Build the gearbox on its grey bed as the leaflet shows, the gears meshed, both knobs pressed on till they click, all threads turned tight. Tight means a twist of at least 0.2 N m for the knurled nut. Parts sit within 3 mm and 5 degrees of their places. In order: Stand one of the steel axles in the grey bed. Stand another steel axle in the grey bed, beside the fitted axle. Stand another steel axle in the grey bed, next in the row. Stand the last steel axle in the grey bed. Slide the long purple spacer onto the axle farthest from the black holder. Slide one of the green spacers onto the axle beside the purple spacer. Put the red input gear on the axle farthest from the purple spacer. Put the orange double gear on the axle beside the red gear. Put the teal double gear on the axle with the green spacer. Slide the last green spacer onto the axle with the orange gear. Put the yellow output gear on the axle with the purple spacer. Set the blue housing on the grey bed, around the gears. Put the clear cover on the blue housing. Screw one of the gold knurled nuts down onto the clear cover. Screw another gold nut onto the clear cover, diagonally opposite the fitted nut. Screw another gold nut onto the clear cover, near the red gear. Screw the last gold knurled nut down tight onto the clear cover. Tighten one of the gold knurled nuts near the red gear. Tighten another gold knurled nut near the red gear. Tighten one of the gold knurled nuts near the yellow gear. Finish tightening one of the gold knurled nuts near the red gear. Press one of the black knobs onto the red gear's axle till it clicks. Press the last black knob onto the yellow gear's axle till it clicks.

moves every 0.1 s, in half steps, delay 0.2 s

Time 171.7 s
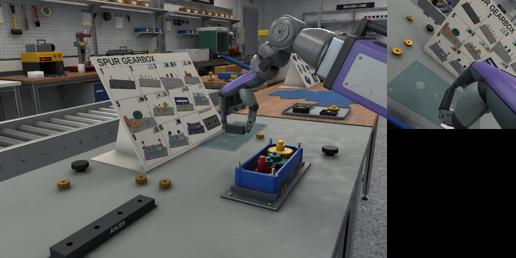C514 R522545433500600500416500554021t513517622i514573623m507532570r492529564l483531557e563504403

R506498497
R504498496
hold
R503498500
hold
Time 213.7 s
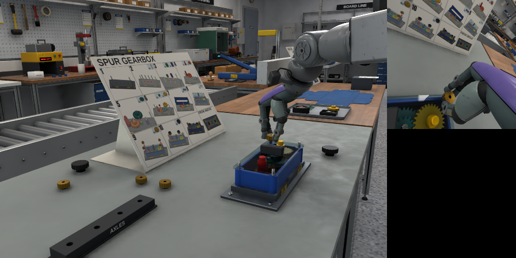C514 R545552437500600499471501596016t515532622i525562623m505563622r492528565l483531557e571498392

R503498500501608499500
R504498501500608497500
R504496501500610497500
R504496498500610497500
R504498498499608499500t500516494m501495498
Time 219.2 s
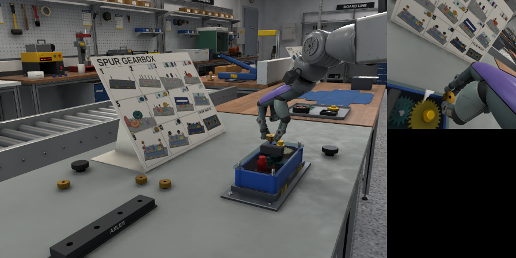C514 R545552437499600499448501586017t516531621i524563623m507564623r492529565l483531557e576499395

R504498498501606499500
R504498498501608499500
R503498500501608499500
R503498500500610497500
R504496498499608499500
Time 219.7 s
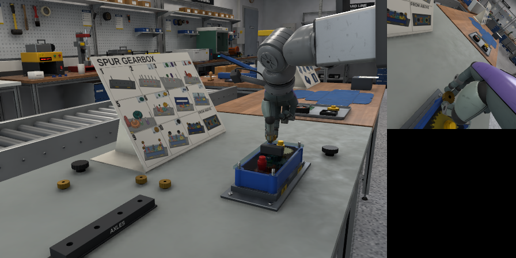C514 R545552437499600500542500591017t516531621i524563623m507564623r492529564l483531557e555499390

R504496498499608499500
R504498498499608499500
R504498498499608499500
R504498498497606500500m499493497
R503498500497572500500t500507498i499497499m500497499r500500499l501500500
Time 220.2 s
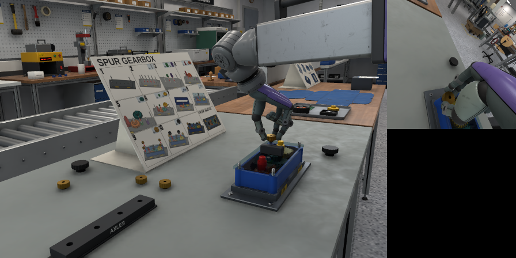C514 R545552437500600501599500512017t516530621i524562623m507563623r492529564l483531557e535499407

R503498497497524500500t501500500i500501500m500501500r500500501l501500500
R503498497500468500500t501499500r499500500l500500501
R501498499500424500500i500501500m500501500r500500499l500500501
R501498499500400500500t499500500i500501500m500501500r500500499
R501500499500392500500t499499500i500502500m500502500
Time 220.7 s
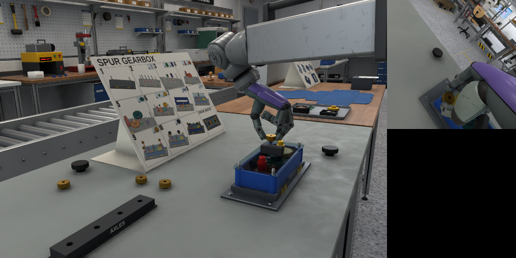C514 R545552437500600500599500488021t516528622i524563623m506564623r492529565l483531557e532499419

R501498499500390500500t499497500i500504500m500504500
R501498499501392501500i500503500
R501498499501390501500i500503500m500503500r500500501l500500501
R504496498501390501500i500502500r500501506l500500506
R503496497503390503500
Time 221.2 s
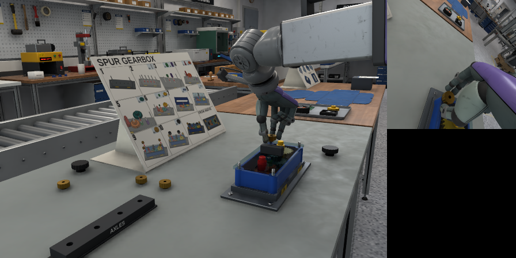C514 R545552437500600499566501575027t515526622i524567623m506568623r492529565l483531557e543499397

R501498499503392503500i500501500m500501500r499501506l500500504
R503498500503394503500i500501500r499501506l500500505
R503496500503394503500r499501506l500500505
R503496500503396503500r500501504l500502507
R503496503500396503500r500501502l500501502
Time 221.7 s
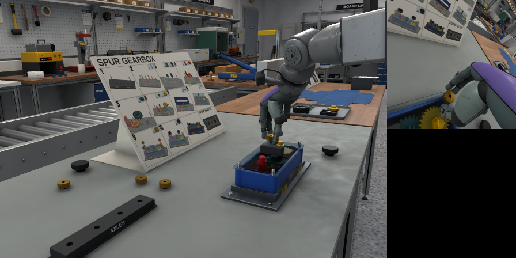C514 R545552437501600498474502596029t515525622i524569623m506570623r491530574l482531564e566499390

R503496503500394503500r500501501l500501502
R501496501502392504500l500501502
R501498501502392504500
R501498501500392503500
R503498503499392501500
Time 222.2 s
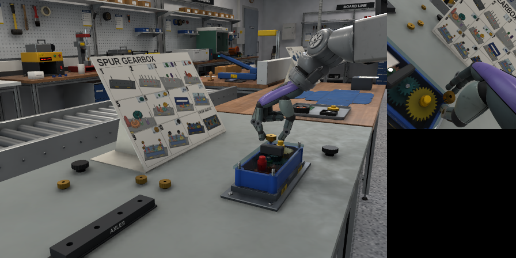C514 R545552437501600500406501533030t515525622i524569623m506570623r491531578l482532569e580499405

R501498501499392501500l500500501
R500498503499392501500
R500498503499392501500
R501498501499394501500t500503500i500498500m500497500l500500501
R500498500499394499500t500504500i500497500m500495500
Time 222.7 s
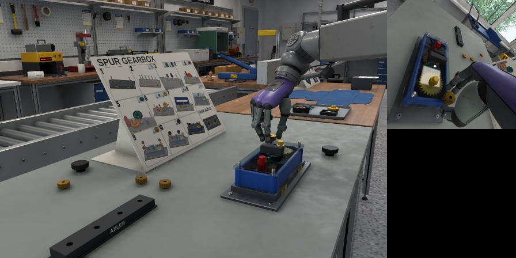C514 R546552437500600501421500439030t515525622i524569623m506570623r491532578l482532570e575499431

R500498500499416499500t500504500i500497500
R500498500499456499500t500504500i500497500m500495500
Rt500504500i500497500m500495500
Rt500499500i500497500m500501500
Ri500496500
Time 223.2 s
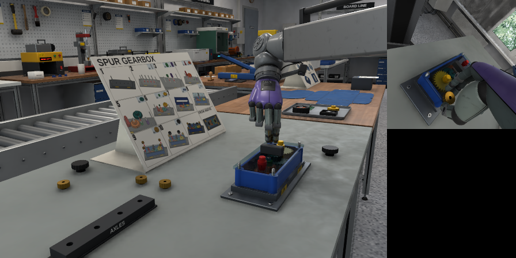C514 R546552437500600500476500403021t515529622i524566623m506565623r491532578l482532570e559500442

R500498500501524501500i500496500
R501500499501566501500i500496500
R501498499500596500500t500505499i499499500m500497499
R501498499500608500500t501513496i498495499m500493498r500499497l501500498
R500498500501608501500t502522492i498490497m499488496r500499496l502499496
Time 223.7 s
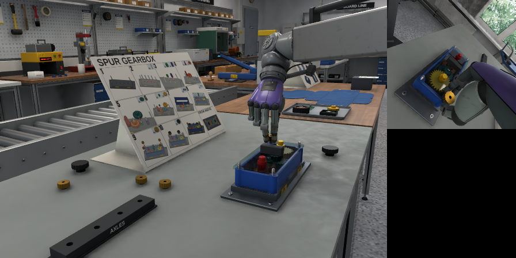C514 R546552437501600500447500415021t515528622i525562623m506566623r491532578l482532570e564500441

R503498500501608501500t503525490i498487496m499487495r500499496
R503498500501608501500r500499496l502499496
R501498499503608500500t503524490i497486496r500499496l501499496
R501498499503608500500m500488495r500499496
R503498500503608500500r500499496l501500496
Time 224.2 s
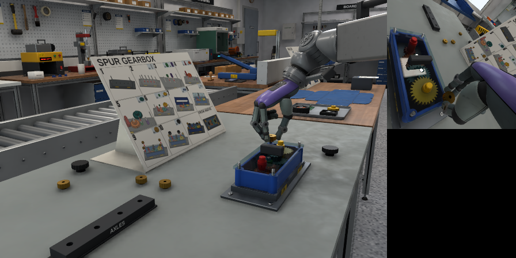C514 R545552437501600498400501499016t515532621i524562623m506563622r492530574l483531565e580499421

R503498500504606498500r500499496l501500496
R503498500504604498500
R503498500504604498500r500499496l500500498
R503498500501604499500
R503498500501604499500r500500496l500501498
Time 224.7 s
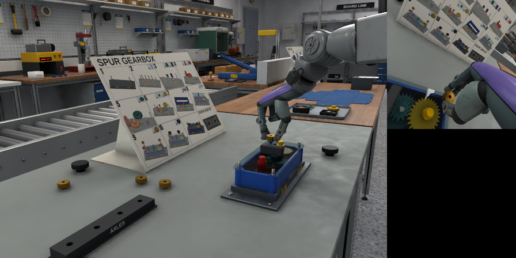C514 R545552437500600499444501583016t515532621i524562623m507563622r492529569l484530559e577499396

R503498500503604497500
R503498500503608497500
R503498500501610499500r500500497
R504498501500608500500
R504498501499608499500
